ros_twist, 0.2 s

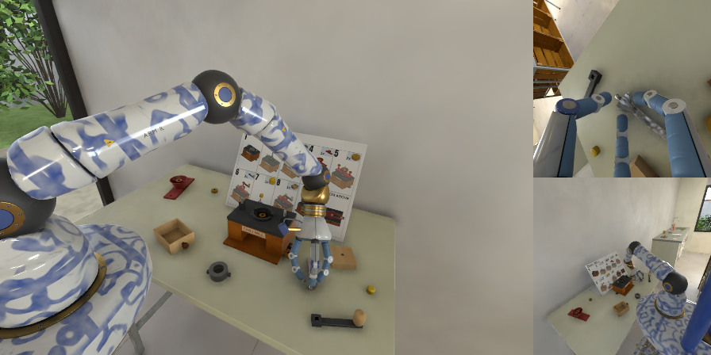R 428 -328 34, -52 -25 -82, 74 34 -58, 36, tips 0 -26 147, 23 13 146, -22 13 147. Base. Camera 7 -428 530, 77 43 -47, 50 -86 3

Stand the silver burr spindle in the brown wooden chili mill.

twist: {linear: {x: 0.001, y: -0.001, z: -0.040}, angular: {x: 0.00, y: 0.00, z: 0.00}}
gripper: {position: 0.036}
thumb: {thumb_x: 0.000, thumb_y: 0.000, thumb_z: 0.000}
index: {index_x: 0.000, index_y: 0.000, index_z: 0.000}
middle: {middle_x: 0.000, middle_y: 0.000, middle_z: 0.000}
cmd_vel: {linear: {x: 0.000, y: 0.000}, angular: {z: 0.00}}
